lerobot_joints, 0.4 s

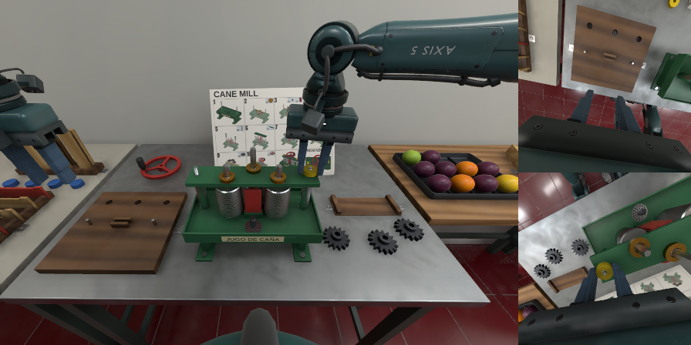R joints 121 29 -106 97 -64 87 74, 447 -105 189, 1 0 -100, 18 98 0, 28. L joints 125 72 -103 106 107 -106 35, 391 363 211, 0 -1 -100, -1 -100 1, 41. Torso joints 291. Base. Head 0 38. Camera 116 0 432, 79 0 -61, 0 -100 0
{"right_j1.pos": 120.7, "right_j2.pos": 29.2, "right_j3.pos": -106.1, "right_j4.pos": 97.0, "right_j5.pos": -64.2, "right_j6.pos": 86.9, "right_j7.pos": 73.6, "right_grip.pos": 25, "left_j1.pos": 125.1, "left_j2.pos": 71.7, "left_j3.pos": -103.1, "left_j4.pos": 106.3, "left_j5.pos": 106.9, "left_j6.pos": -106.2, "left_j7.pos": 35.3, "left_grip.pos": 37, "t1.pos": 291.4, "forward.pos": 0.0, "left.pos": 0.0, "turn_left.pos": 0.0, "pan.pos": 0.1, "tilt.pos": 37.8}

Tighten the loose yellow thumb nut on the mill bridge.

{"right_j1.pos": 125.7, "right_j2.pos": 27.7, "right_j3.pos": -112.7, "right_j4.pos": 96.8, "right_j5.pos": -59.5, "right_j6.pos": 82.6, "right_j7.pos": 121.1, "right_grip.pos": 14, "left_j1.pos": 125.1, "left_j2.pos": 71.7, "left_j3.pos": -103.1, "left_j4.pos": 106.3, "left_j5.pos": 106.9, "left_j6.pos": -106.2, "left_j7.pos": 35.3, "left_grip.pos": 37, "t1.pos": 291.5, "forward.pos": 0.0, "left.pos": 0.0, "turn_left.pos": 0.0, "pan.pos": 0.0, "tilt.pos": 37.8}
